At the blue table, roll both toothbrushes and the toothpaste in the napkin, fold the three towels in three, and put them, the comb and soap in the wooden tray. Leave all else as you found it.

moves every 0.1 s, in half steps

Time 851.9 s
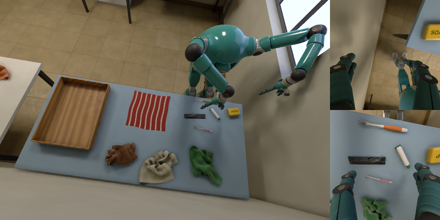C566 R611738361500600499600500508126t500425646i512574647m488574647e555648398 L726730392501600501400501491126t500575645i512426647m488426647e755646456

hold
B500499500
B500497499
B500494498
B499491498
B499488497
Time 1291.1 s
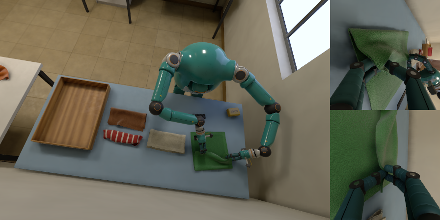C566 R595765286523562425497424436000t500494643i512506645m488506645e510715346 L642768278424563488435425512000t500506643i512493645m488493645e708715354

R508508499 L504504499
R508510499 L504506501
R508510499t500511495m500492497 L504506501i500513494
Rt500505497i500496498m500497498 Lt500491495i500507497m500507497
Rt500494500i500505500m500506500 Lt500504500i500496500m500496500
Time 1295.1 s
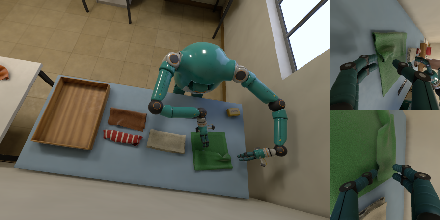C566 R596756298523562425497424436034t500474646i512525647m488525647e509710346 L662759278424563488435425512033t500526646i512475647m488475647e713710359

hold
hold
R499498503501492504500t500495500i500505500m500505500 L502498499511490502500t500503500i500497500m500497500
R499496503503486508500 L502498499525480504500
R499496503505484509500 L500498500529476503500
R499496504505482509500 L500498500529476503500
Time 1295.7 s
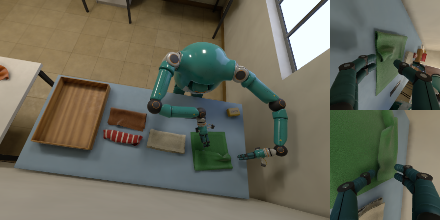C566 R596756299526565429506425434043t500470646i512529647m488529647e507708346 L662758278424564488437423493039t500528646i512473647m488473647e713709359

R499494504505482509500 L502496499529478505500
R500496506505484509500 L502496499529478505500
R499494504505484509500 L500498500529476505500
R499494504505484509500e492472501 L500498500529476503500
R498494507505484507500 L500496500527478503500
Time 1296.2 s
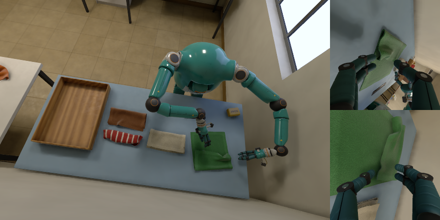C566 R596754301531570436523429433044t500469646i512530647m488530647e505701346 L662758278424564488446427459039t500529646i512472647m488472647e713707358

R498494507505482507500 L500496500527478505500
R500494506505482509500 L500498500529476505500
R500494506505484509500 L502498499529478505500
R500494506505484509500 L502498499529478505500
R499494504505484509500 L499498498529478503500
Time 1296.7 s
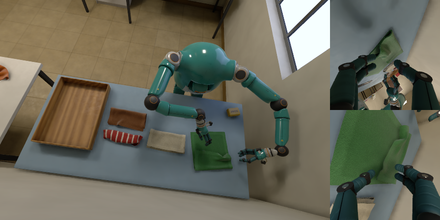C566 R596753303535576445539435435044t500469646i512530647m488530647e503696346 L662757278423563488461440430039t500529646i512472647m488472647e713706358

R498494507505484509500 L499496498529476503500
R498496507505484509500 L500498500529476505500
R500496506505482509500 L500496500527478505500
R500496506505482509500 L502498499527478503500
R500496506505484509500e500478500 L502498499529478503500
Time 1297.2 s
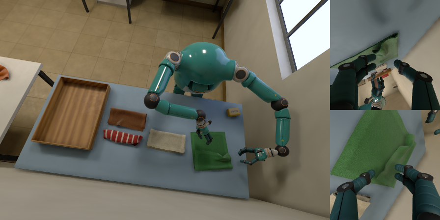C566 R596752305537581454555442440044t500469646i512530647m488530647e503691347 L662756278424563488482461410039t500529646i512472647m488472647e713704358

R500496506505484509500 L500498500529476505500e500488500
R500498506505484509500 L500498500529476505500
R500498506505484507500t500496500i500503500m500504500 L500498500529478503500
R499502509505484509500i500504500 L498506501529480503500
R498498507505484509500 L497500499529480503500
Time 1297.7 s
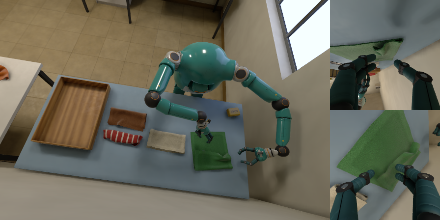C566 R596751307536586464568449447048t500467646i512532647m488532647e504687347 L662756278424564489504487401039t500529646i512472647m488472647e712702357

R499500509505484507500 L498502501530480502500
R499500509505484507500 L498504501530480502500
R498498507503486509500 L498506501530480502500
R501498508503486508500 L496506499530480502500
R500500511505484507500 L494508500530480502500
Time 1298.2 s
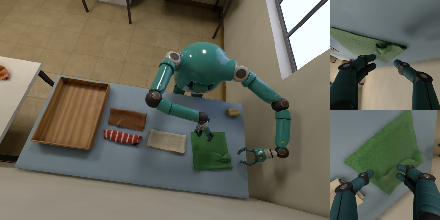C566 R596751309534590472579456457051t500466646i512534647m488533647e505685346 L661757278424564492523516404039t500529646i512472647m488472647e710702355

R497500510505484509500 L494510500528480501500
R499500509505486509500 L494510500528480501500
R499500509505486507500 L494510502530480502500
R499500509505484507500 L492510503530480502500
R499500509505484509500 L492510501530480502500
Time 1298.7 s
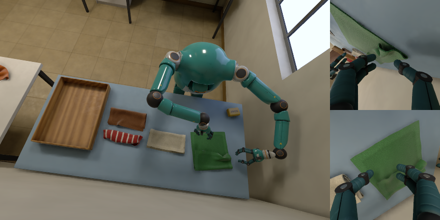C566 R595751312531593481588464467051t500465646i512534647m488533647e507685346 L659760278424565496541542419039t500529646i512472647m488472647e709703353

R497500510505486509500 L494512500530480502500
R499498509505486507500e512488498 L494512500529480503500
R499498509503484508500e512488498 L492510501529480503500
R499500509503484509500 L492510501530480502500
R499500509505484509500 L494512500530480502500
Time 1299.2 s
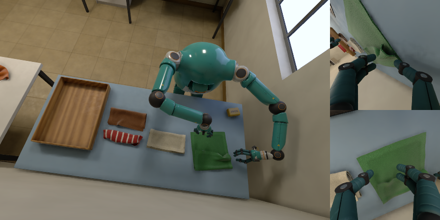C566 R594751315525596489594473479051t500465646i512534647m488533647e510683345 L657763278423563499553564444039t500529646i512472647m488472647e706704351

R498498507505486507500 L494512502530480500500
R498500507505486507500 L494510502530480502500
R498500507505484509500 L494508500529480503500
R499500504505484509500 L494508500530480502500
R500500506505486507500 L496506499530480502500
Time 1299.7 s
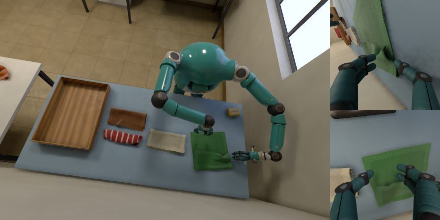C566 R594751317519598497598481492051t500465646i512534647m488533647e514683344 L656766279421562501559577475039t500529646i512472647m488472647e704706349

R499500504503486508500 L498506501529480503500
R499500504503486508500 L496506501526482501500
R501500502504490505500 L498504501517490500500
R500500500 L500500500506496500500
R500500500500500500500 L500500500
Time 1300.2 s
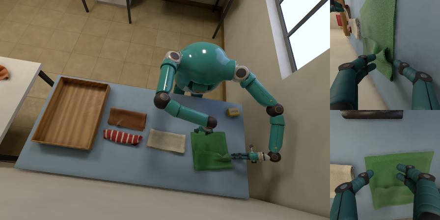C566 R594751318514599501599486502051t500465646i512534647m488533647e517683344 L655767279420560503560580498039t500529646i512472647m488472647e703706348

hold
L498502501
L492502503
L483504506
L479504505
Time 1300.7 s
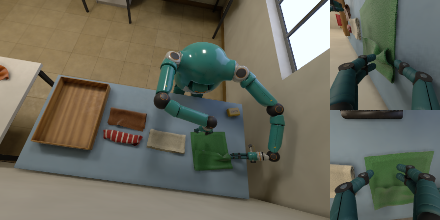C566 R594751318514599501599486502051t500465646i512534647m488533647e516683344 L653767280420560503560580498039t500529646i512472647m488472647e703706348

L477504506
L476502504
L478500504
L478500504
L479500505e499492496
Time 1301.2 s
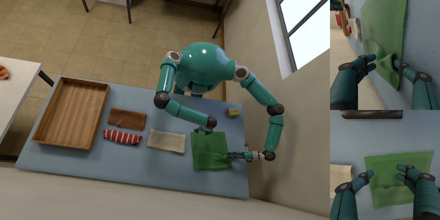C566 R594751318514599501599486502051t500465646i512534647m488533647e516683344 L647768280420560502560580498039t500529646i512472647m488472647e704706348

L480500503
L480500505
L484500508
L489500510
L491500512
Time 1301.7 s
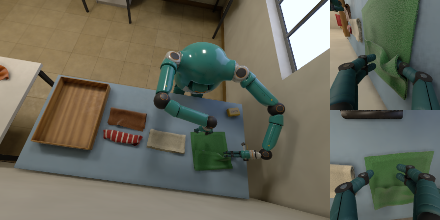C566 R594751318514599501599486502051t500465646i512534647m488533647e516683344 L642768282420560502560580498039t500529646i512472647m488472647e704704348

L493500517
L495500523
L499500526
L499500528
L502500529
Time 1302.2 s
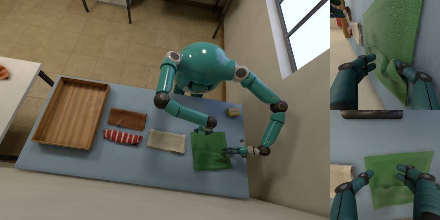C566 R594751318514599501599486502051t500465646i512534647m488533647e516683344 L641768288420560502560580498039t500529646i512472647m488472647e708702352

L503500527
L506500523
L507502521
L508502516
L503500509
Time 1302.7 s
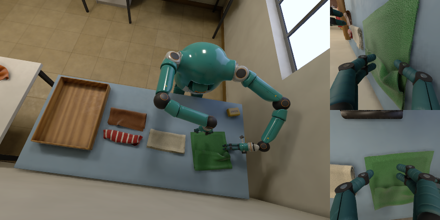C566 R594751318514599501599486502051t500465646i512534647m488533647e516683344 L642768294420560502560580498039t500529646i512472647m488472647e712700357

hold
hold
hold
L520498497501494502500
L538494495501490502500
L544494493501488502500
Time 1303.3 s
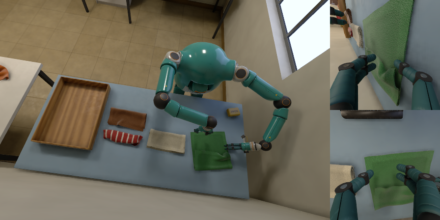C566 R594751318514599501599486502051t500465646i512534647m488533647e516683344 L646767294420560499560580500039t500529646i512472647m488472647e714699359

L542496492501486502500
L537498485501484502500
L533498478500484500500
L522500471498484501500
L511502466499482503500
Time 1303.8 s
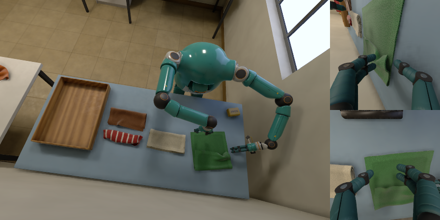C566 R594751318514599501599486502051t500465646i512534647m488533647e516683344 L656766289420559487558581508039t500529646i512472647m488472647e716699362

L496504463501478504500
L485504465501478502500
L488502479498486501500
L495500493498494501500
L500500500
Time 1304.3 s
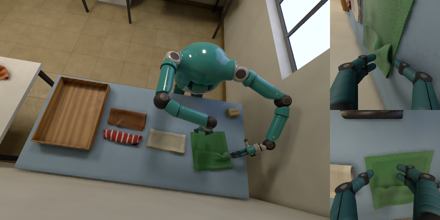C566 R594751318514599501599486502051t500465646i512534647m488533647e516683344 L654767282422557476555582516039t500529646i512472647m488472647e716700361

hold
L498500501
L489502500
L478504499
L471504497
